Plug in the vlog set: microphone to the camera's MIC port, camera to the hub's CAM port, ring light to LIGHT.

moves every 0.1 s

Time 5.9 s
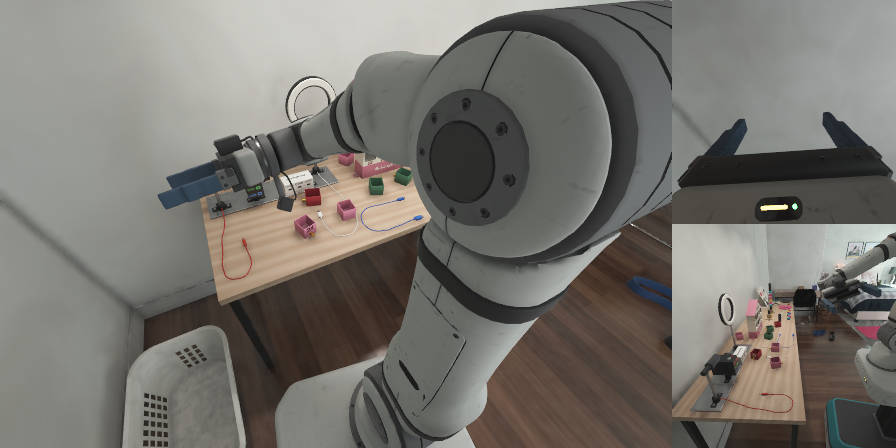C545 R441564326414507449545462419110e527518280

hold
R500502500
R500508500e500508500
R500517500e500517500
R500524500e500523501
R500527500e499523502
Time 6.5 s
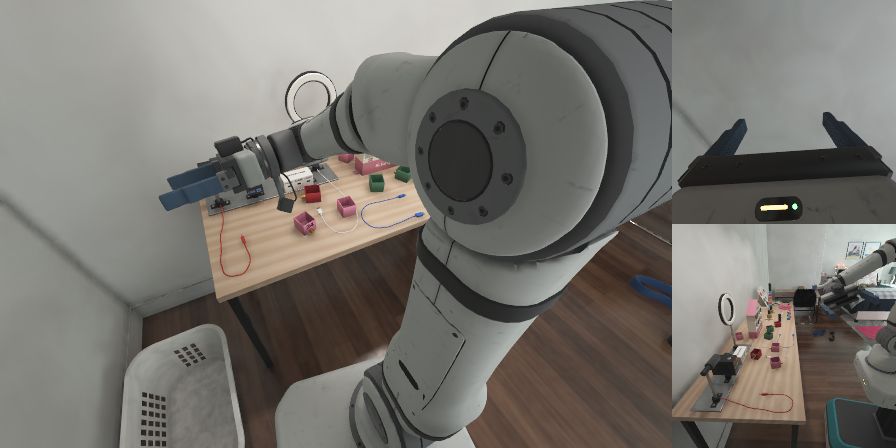C545 R441564326414507449545462419110e526518280

R500526500e499523502
R500523500e500523500
R500522500e500523500
R500522500e500523500
R500523500e500523500
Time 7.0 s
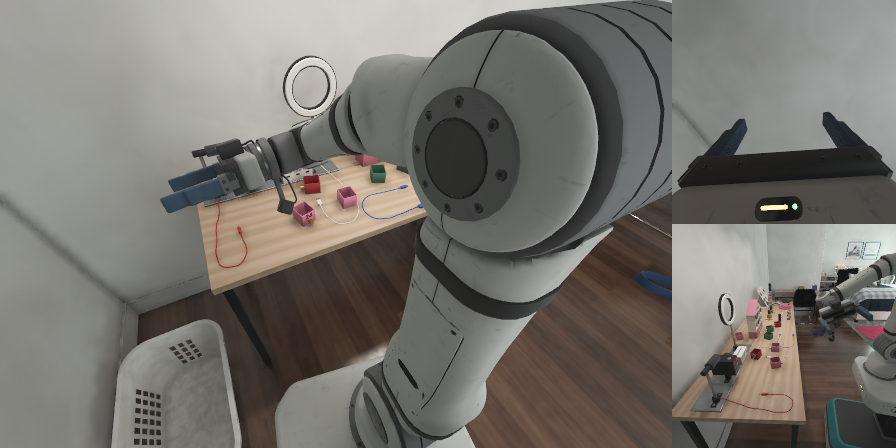C545 R441565326414507449545462419110e526518281

R500521500e500523499
R500516500e501522497
R500508500e501514497
hold
hold
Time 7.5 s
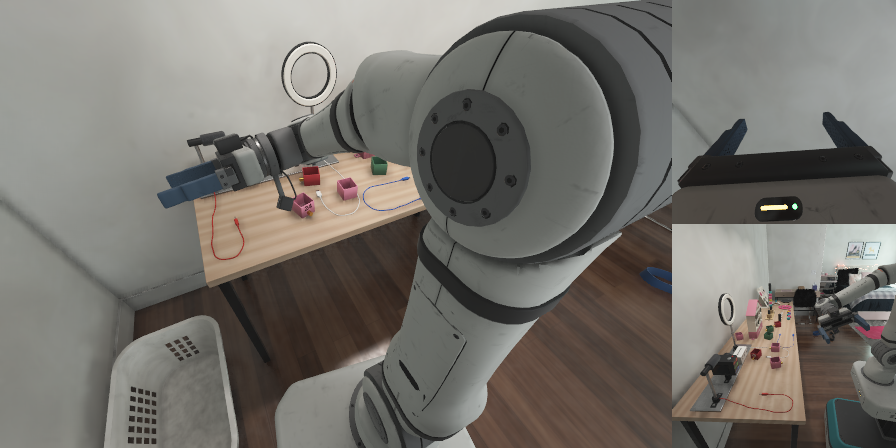C545 R441563326414507449545462419110e527518280

hold
hold
hold
R498506506501500500494
R495513513503500500488
R492523524509500499500
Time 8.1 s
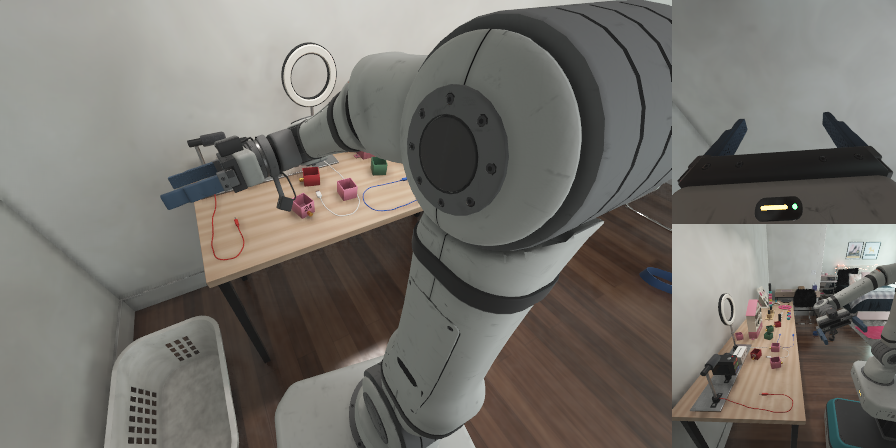C545 R440566329414508449545464418107e525518283

R490529529516500498485
R489533533525499497500
R489535533533498495494
R490533531537496494500
R492530528537494494494
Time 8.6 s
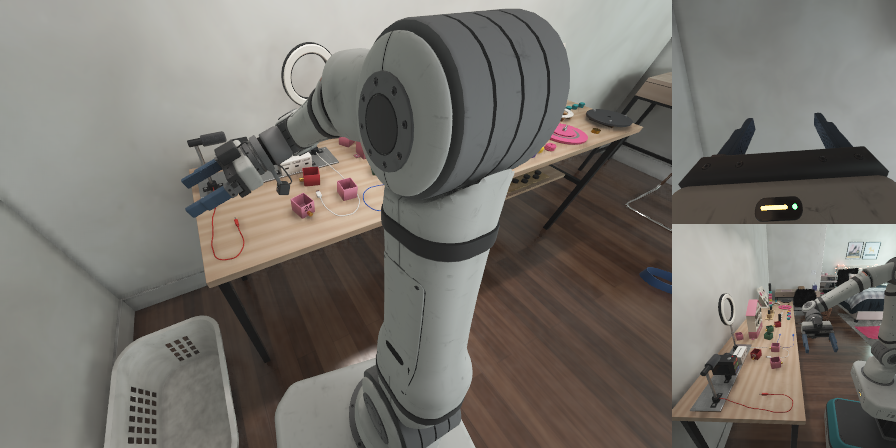C545 R435582344417534456547500412086e520520294

R493528527537492493500
R493528527536491492494
R493527528536489491500
R493527528535487491493
R494527528534486489500
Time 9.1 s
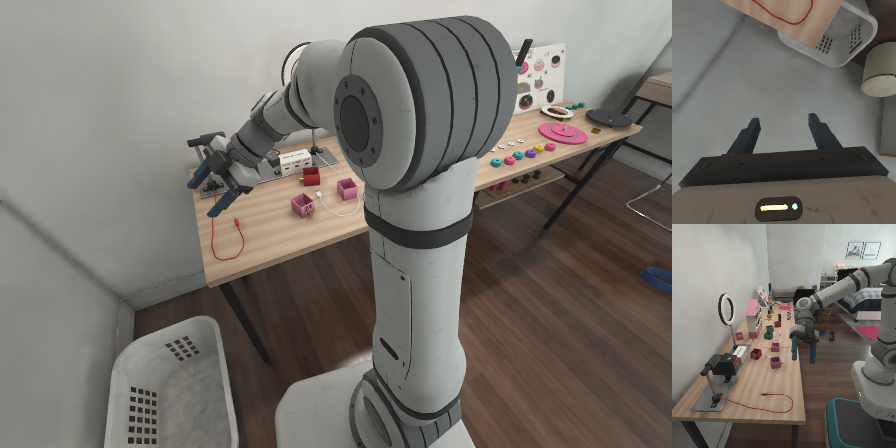C545 R431596358430567474565542437067e515521298

R494527528532485488494
R494526528531483487500
R494527529530482486494
R495525528529481484500
R495525528528481483494
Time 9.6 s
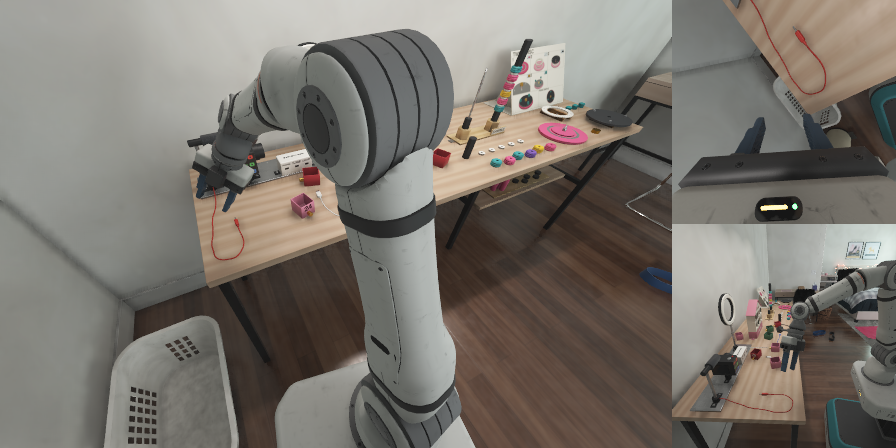C545 R428610372453588498587546486055e508524303

R495525529527480482500
R495527529525479480500
R494532531523479479500
R493538532521481480500
R494541528515486485500
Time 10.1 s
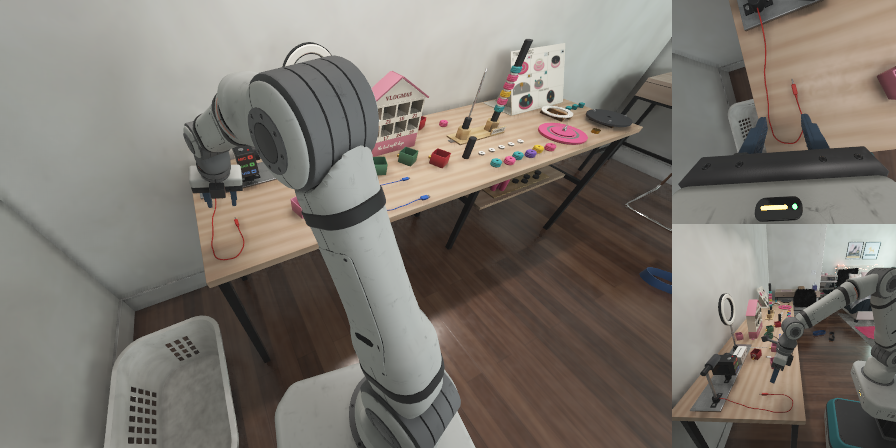C545 R425625387480595525594511533049e496531310

R495539521509492490500
R497532514504497495500
R498523508
R500512502
R500504500
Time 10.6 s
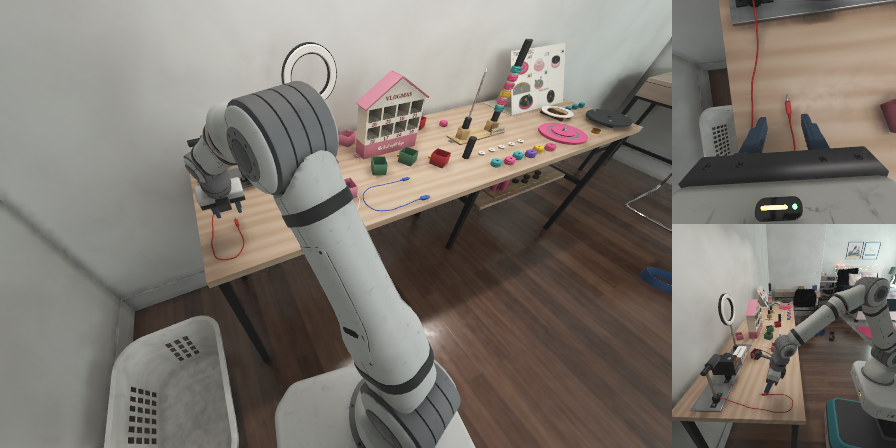C545 R424639393486594531591500541049e488537317

hold
hold
hold
R501500499500499500474
R502502498
R503503497500499500500
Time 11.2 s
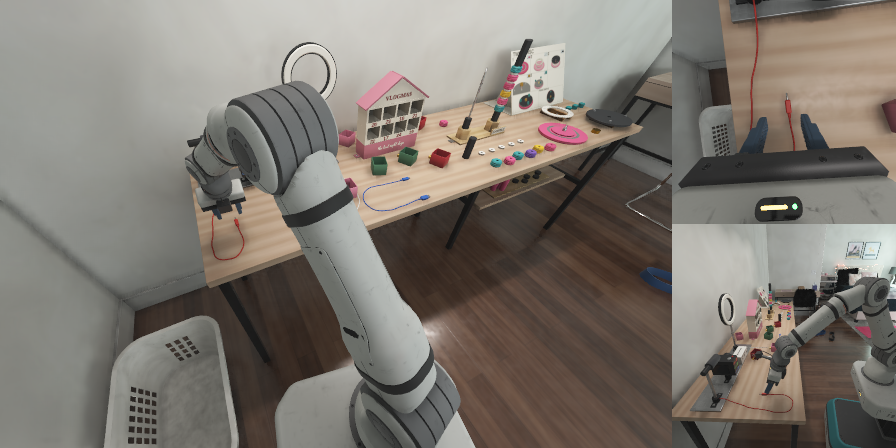C545 R424640393486594531591500542043e488537317

R503504497500499500500
R503503497500498500500
R503504497
R503504497500499500500
R502504498500499500500
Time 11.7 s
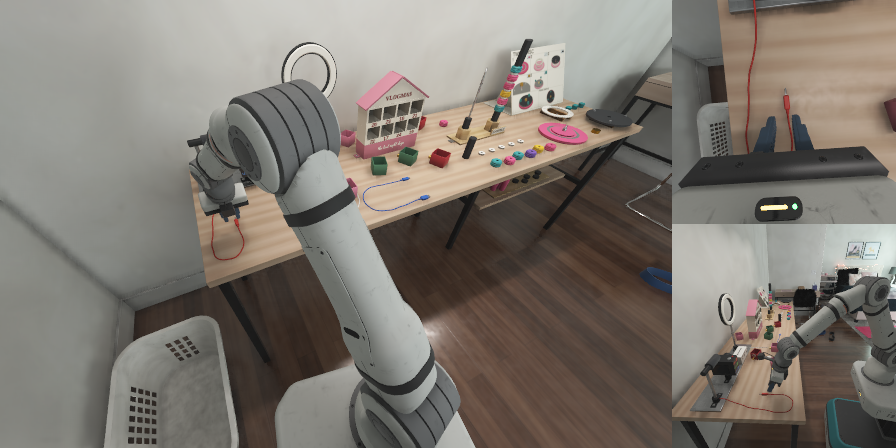C545 R426642391485594530590500544023e489537316

R502504499
R502505499500499500500
R501506499500499500500
R501506499
R501506500
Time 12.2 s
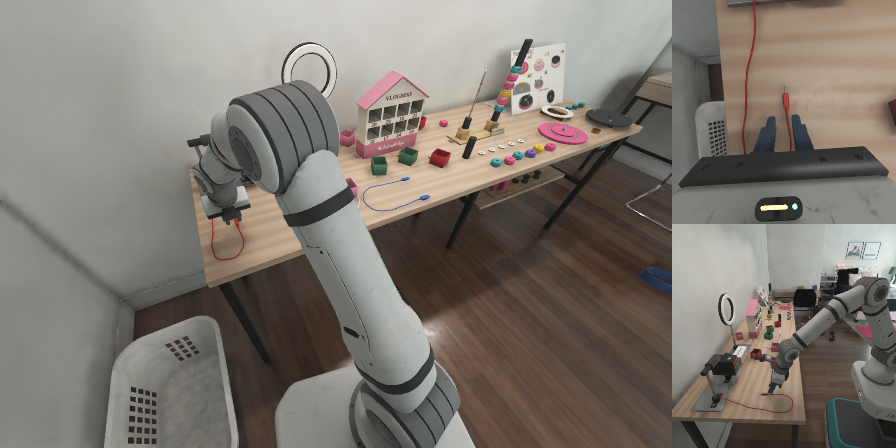C545 R426645391485594530589500545023e489537317

R500505501
R499505501
R499505501
R499505501
R500505502
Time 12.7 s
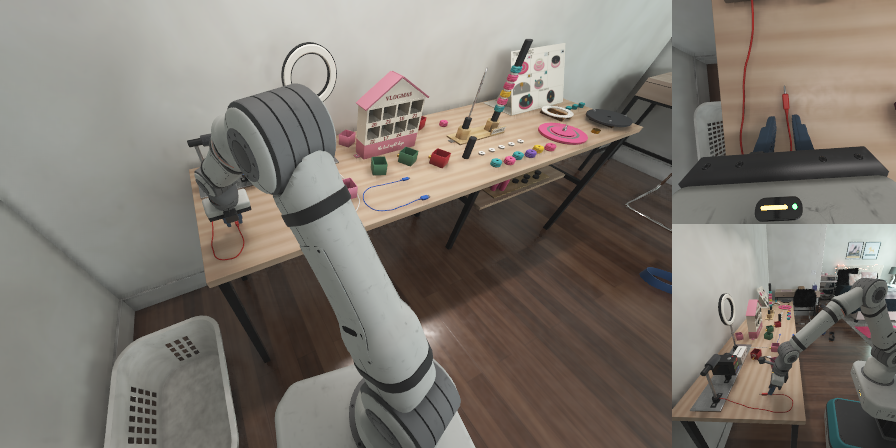C545 R426648392485594530589500545023e487538318

R499504502
R499504502
R499504501
R500505501
R500505501
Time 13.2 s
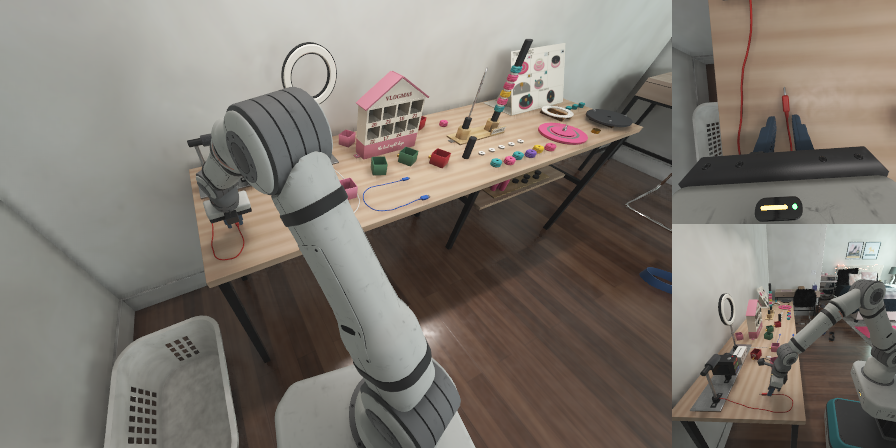C545 R425650392485594530589500545023e486539319

R499505502
R499505502
R499505502
R499504501
R499504501
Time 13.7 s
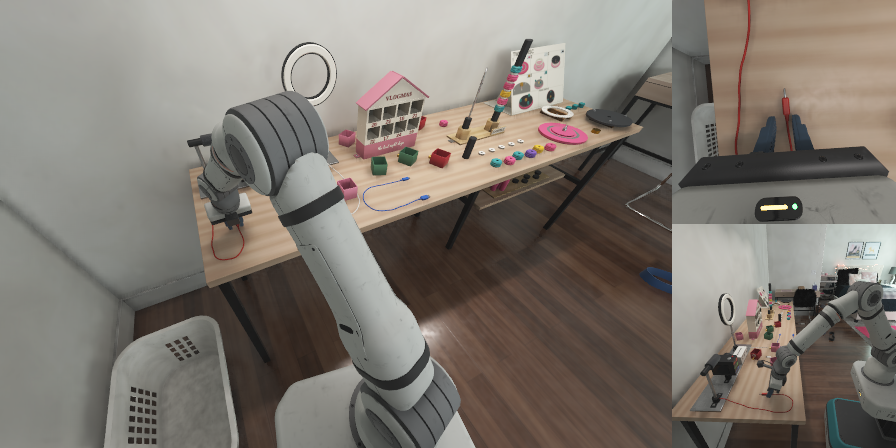C545 R425652393485594530589500545023e485541321

R500505501
R500505502
R500505502
R499504502
R499503501
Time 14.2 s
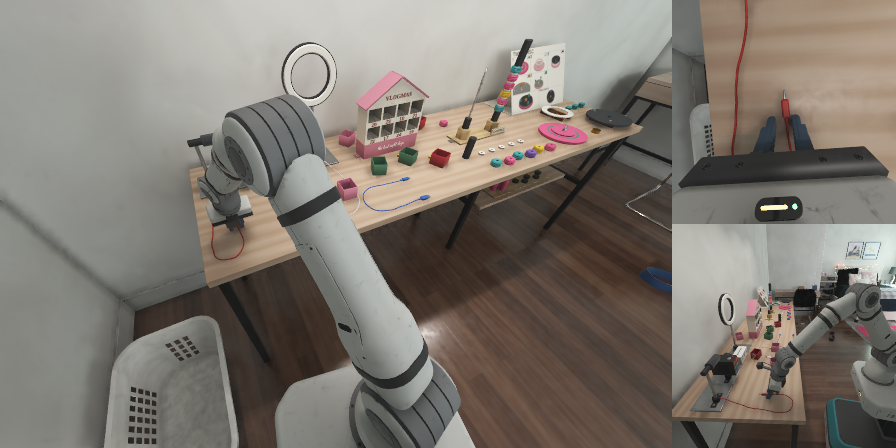C545 R425655394485594530589500545023e484542322

hold
R500500500
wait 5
R499499503
R498498507
R498499509
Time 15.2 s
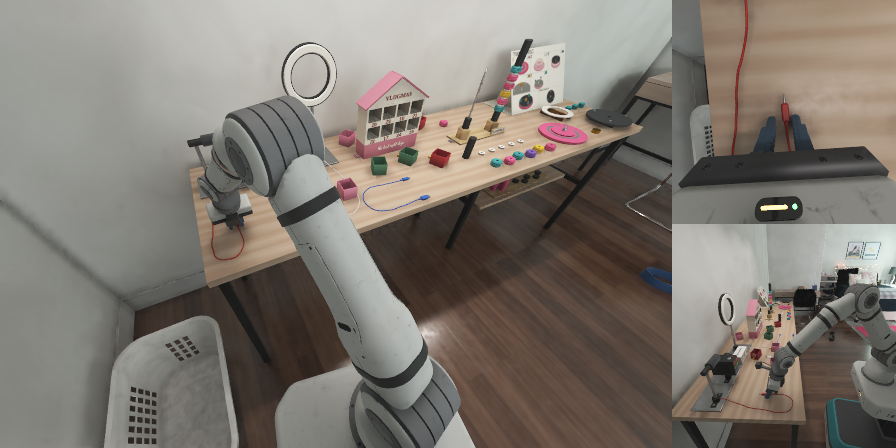C545 R424654396485594530589500545023e484543323

R498501508
R499501505
hold
hold
R500500500500500500478
hold
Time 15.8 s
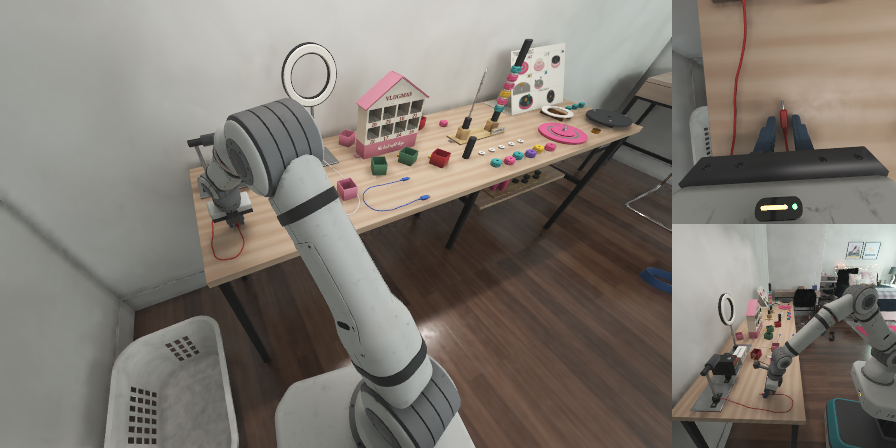C545 R424655398485594530589500545023e484544324

hold
hold
hold
hold
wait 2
R501491501
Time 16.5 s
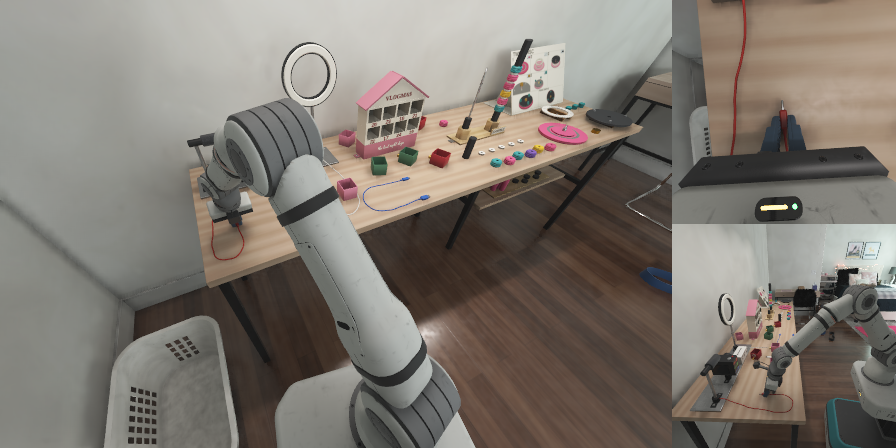C545 R424655398485594530589500545010e484544324

R501480502
R503465504
R505457507
R512449517
R519450528500501500500
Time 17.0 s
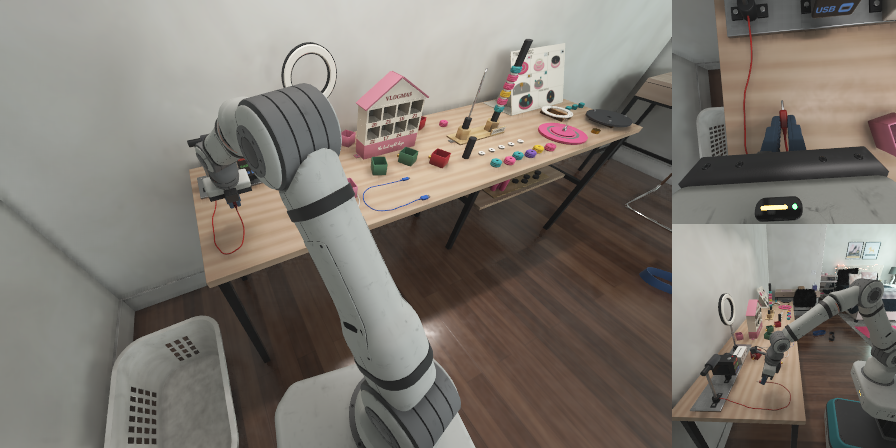C545 R427635403485594530589500545010e489539321

R526458541
R529470549
R524481550
R515488546
R504495535
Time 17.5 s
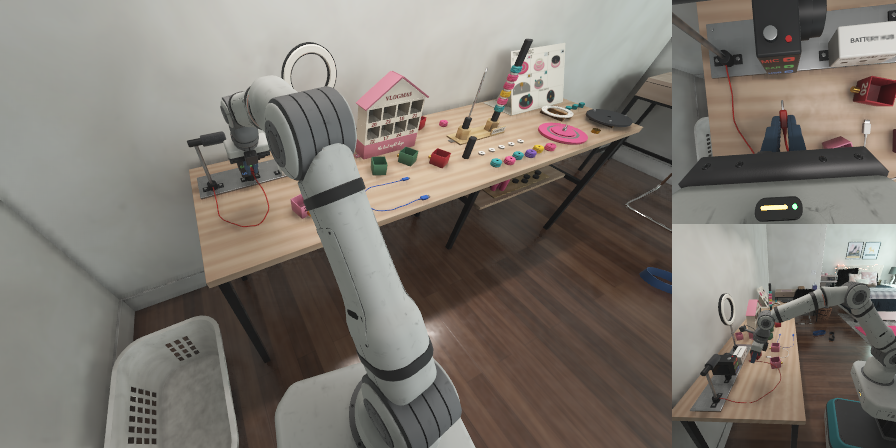C545 R438623425485594530590500544010e494542330

R499500525
R497501512
R498500504500501500500
hold
hold
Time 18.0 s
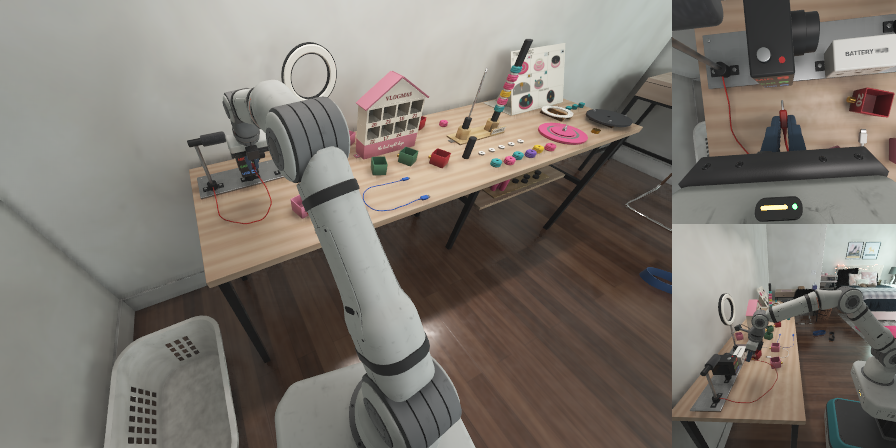C545 R437624430485594530590500544010e493547335

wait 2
R500500501
R499500504
R499500505
R498500506
R498500505
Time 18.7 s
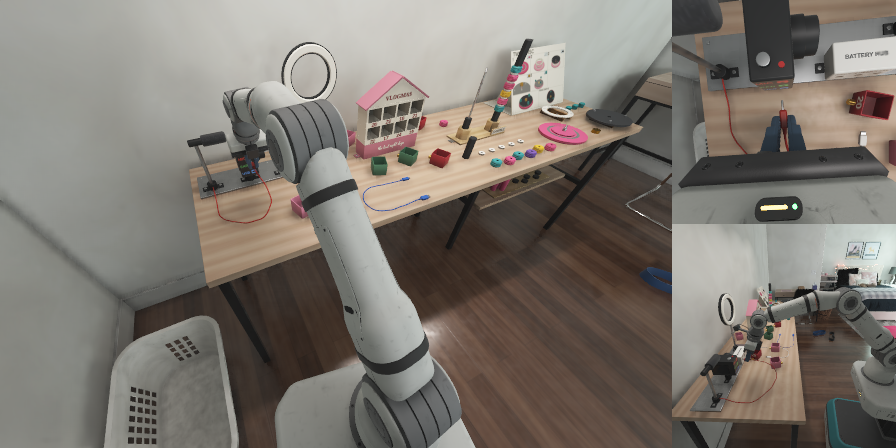C545 R436624432485594530590500544010e492549336

R498500506
R499500506501499500500
R499500506
R498500505
R498500505
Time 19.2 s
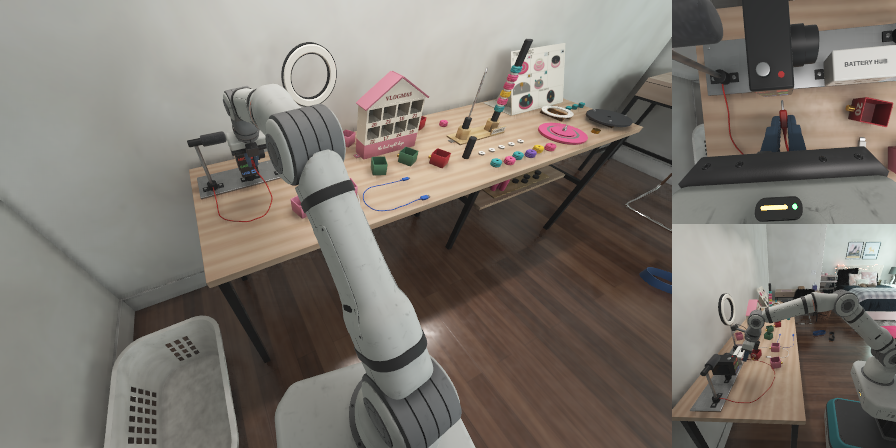C545 R435624435485594530590500544010e491551338

R498500505
R498499506
R498500505
R497500505
R498499504
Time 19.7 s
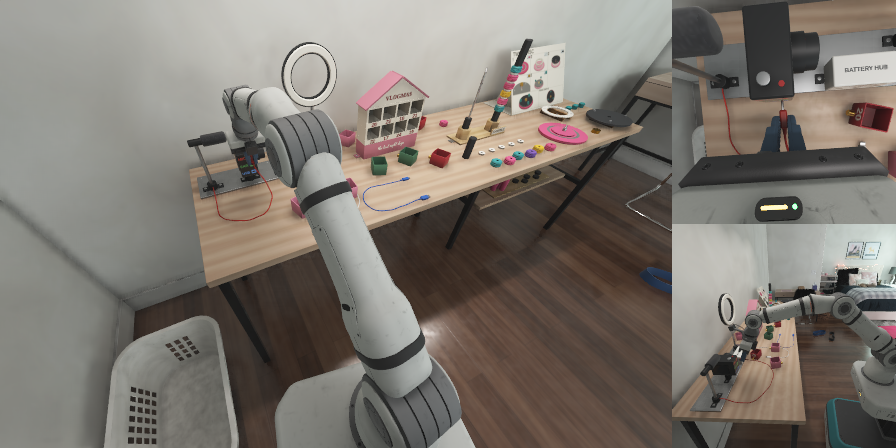C545 R434624437485594530590500544010e490554340

R498499504
R498499504
R497499505
R496499505
R496499506
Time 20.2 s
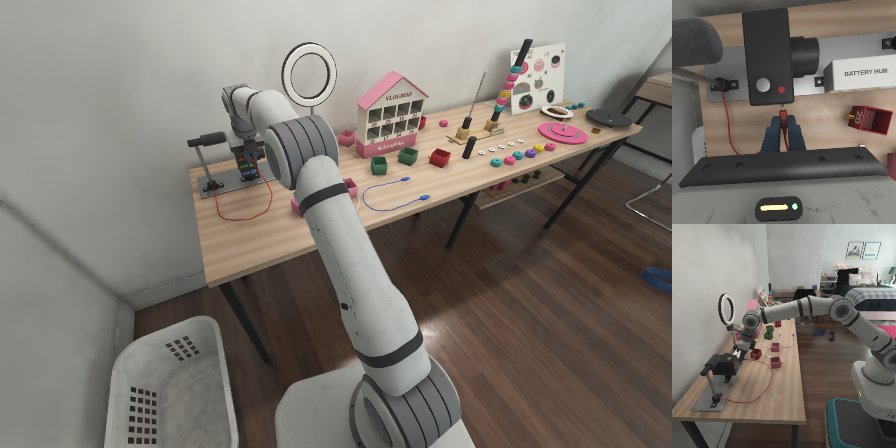C545 R433624439486594530590500544010e489556342

R496499505
R496499507
R495499508
R495499509
R495499509
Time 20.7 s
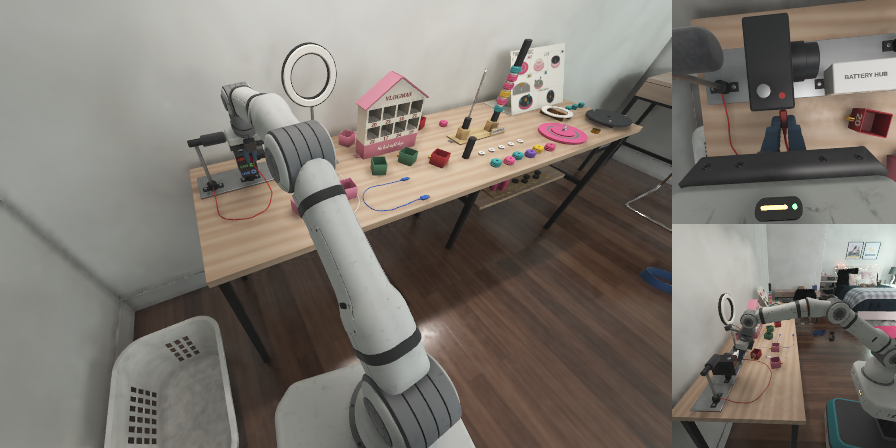C545 R432624441486595529590500544010e488559344

R495499509
R494499510
R499501501501500501500
hold
R499500501
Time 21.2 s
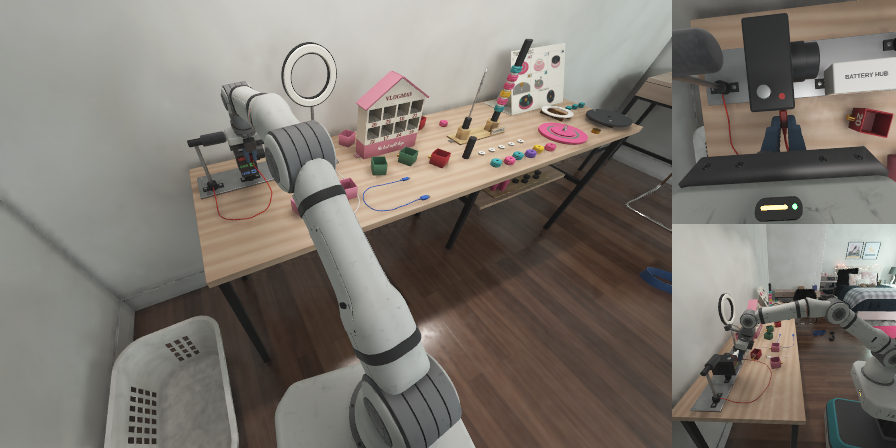C545 R433624441486595529590500544010e488559344

hold
hold
hold
R499500501502499500500
R499499500
R500499498501500501500
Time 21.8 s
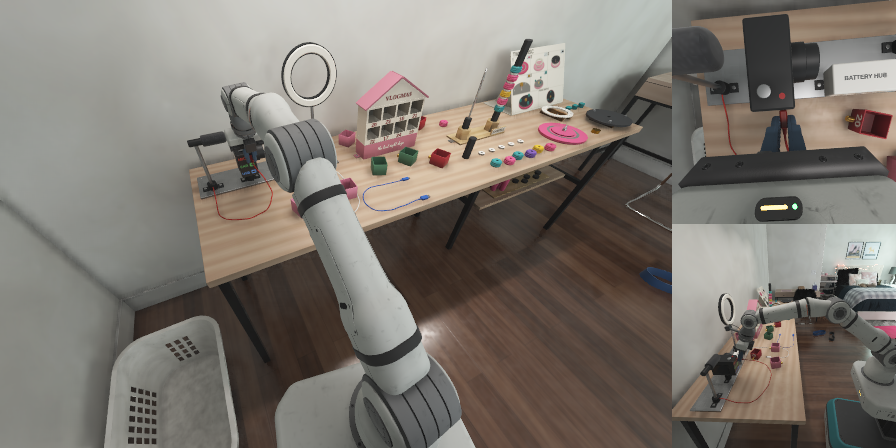C545 R433624441486594530590499544010e488558343

hold
hold
hold
R500499499500500500500
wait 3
R500499499500500500513
hold
hold
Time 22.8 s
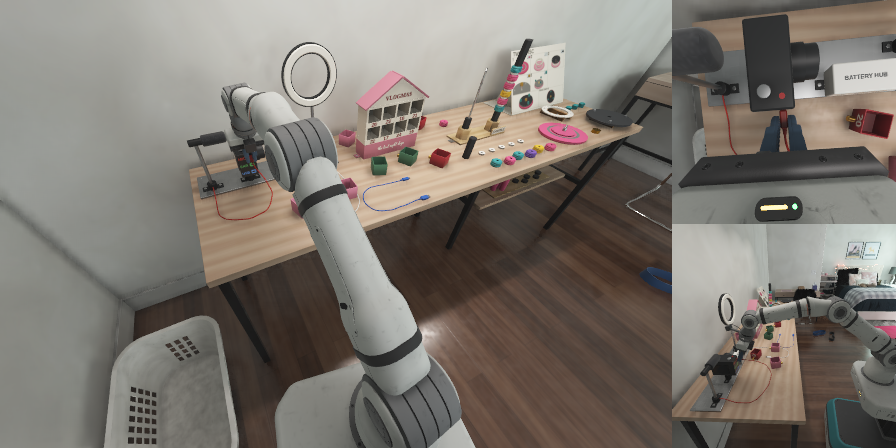C545 R433624441485594530590500544016e489558343

hold
hold
hold
R501497499
R503490496
R508482494
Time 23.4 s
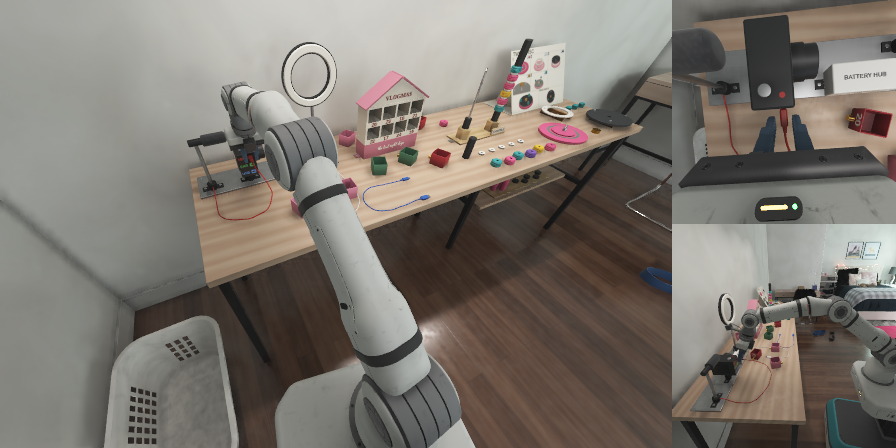C545 R433623440485594530590500544023e489557342

R518476493
R531479496500501500500
R545492501500504500500
R555507508500508500516
R559519513499512500500
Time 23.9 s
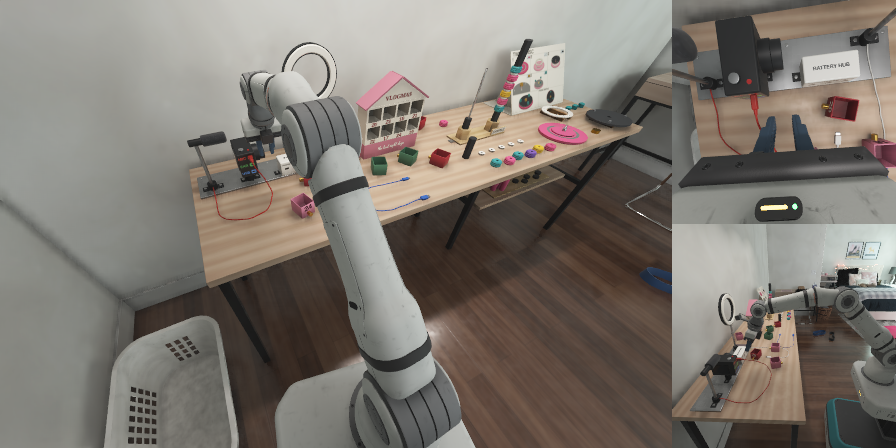C545 R450617440487594531592500539023e498547338

R558523514500514500532
R556525514500515500500
R551525514501513500536
R542526514500509499500
R530525512500504499522
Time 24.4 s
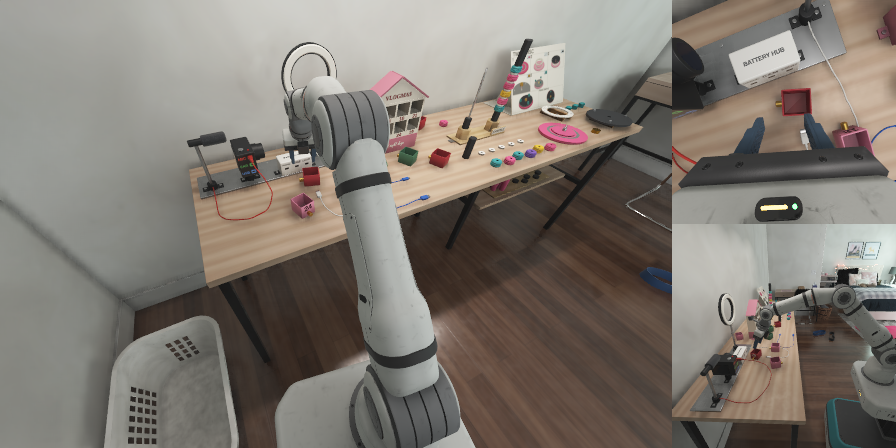C545 R476629447493594533598500518061e507547342

R517520509
R508515506
hold
hold
R500499500
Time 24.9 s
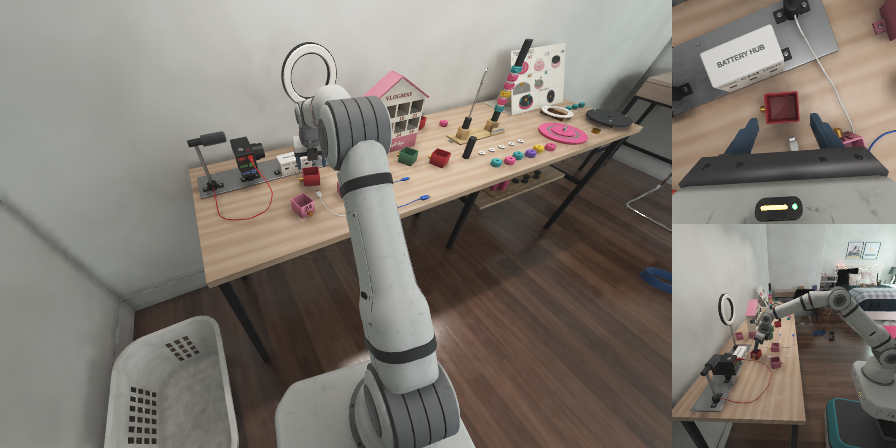C545 R481635449494594533599500517074e509550345

hold
hold
R499505501
R498511503
R496518506
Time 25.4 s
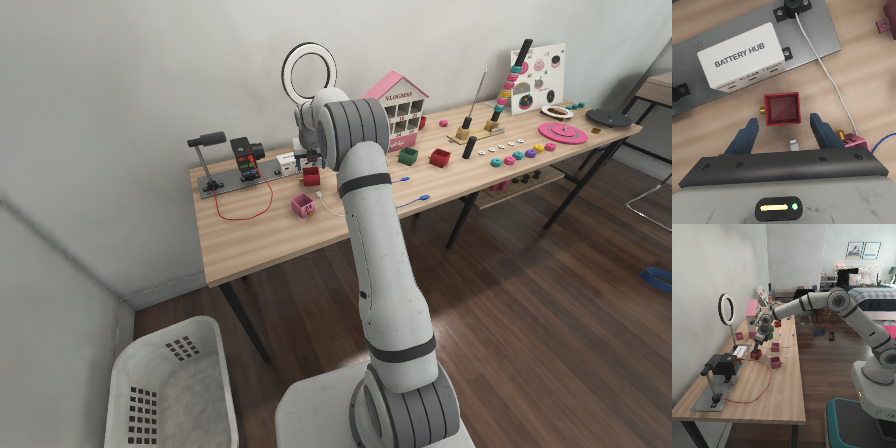C545 R480638450494594533598500517074e509551346

R496521507
R497520507
R499517506
R500509503
R500504501
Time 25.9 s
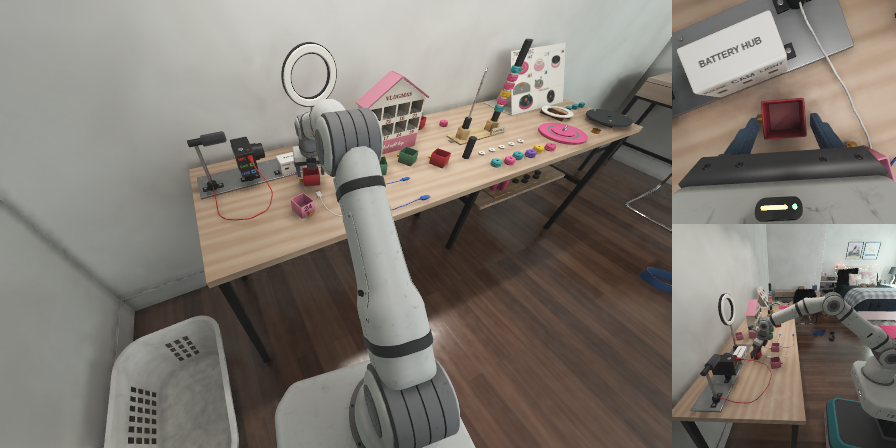C545 R479646453494594533598500517074e507556350

hold
R500499500500500500480
hold
hold
hold
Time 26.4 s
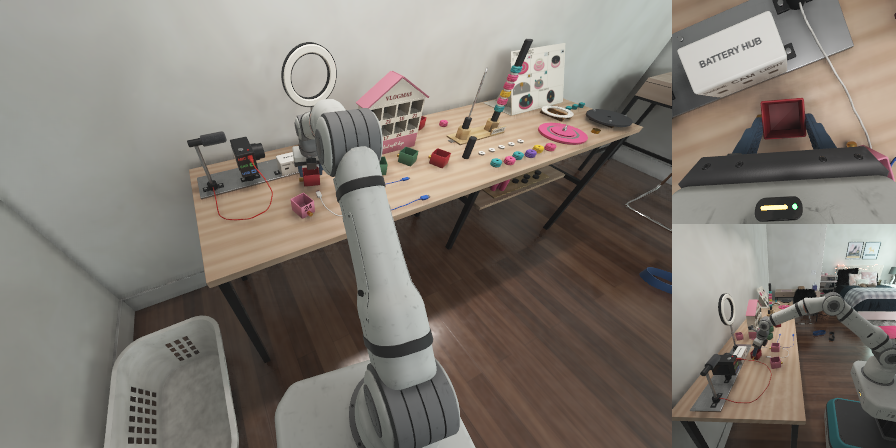C545 R479646453494594533598500517060e507556350

hold
hold
R500500500500500500494
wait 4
R505500496
R510500492
R515500488
R515500488
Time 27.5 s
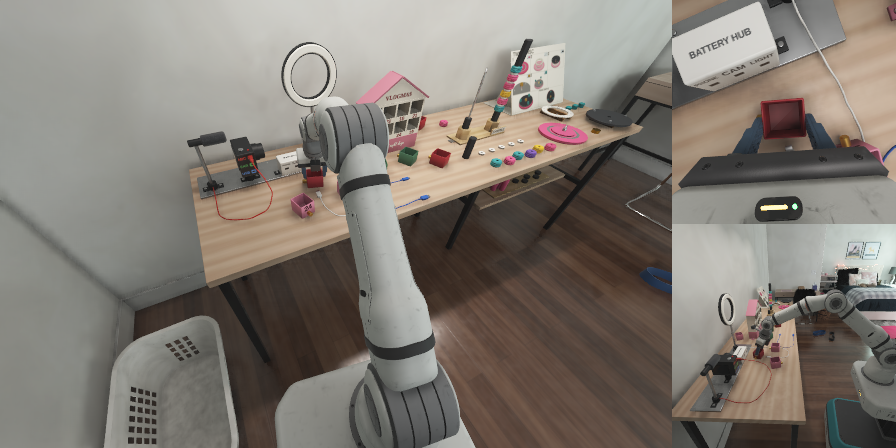C545 R483646450494594534599500517059e509554348

R514500489
R512500491
R508500494
hold
hold
hold
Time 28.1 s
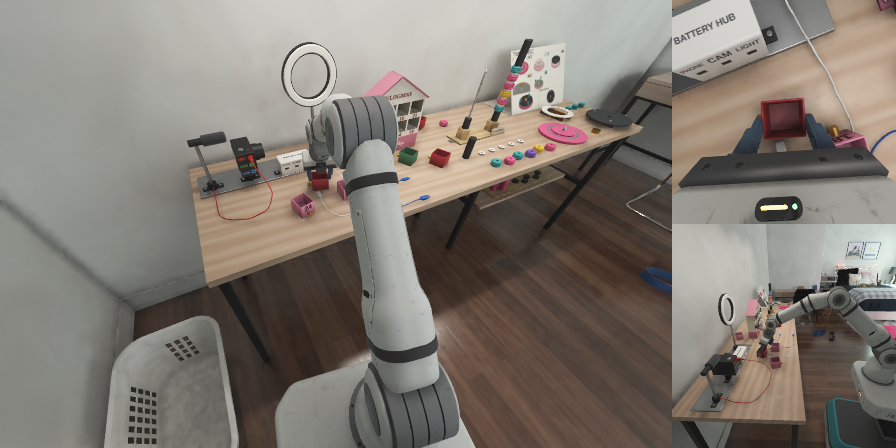C545 R488646447494594533599500517059e511550345

R500500500500500500515
hold
hold
hold
hold
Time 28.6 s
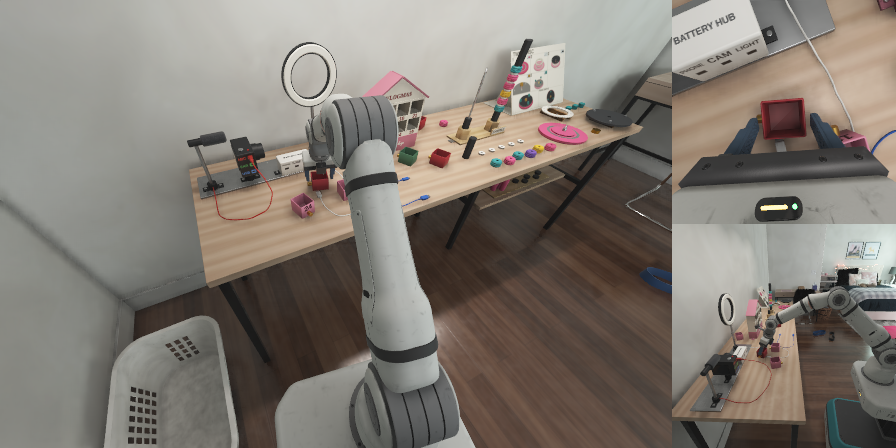C545 R488646447494594533599500517074e511550345

hold
R500495498
R501487496
R507476493
R517466492500501500500
R533466493500507499500
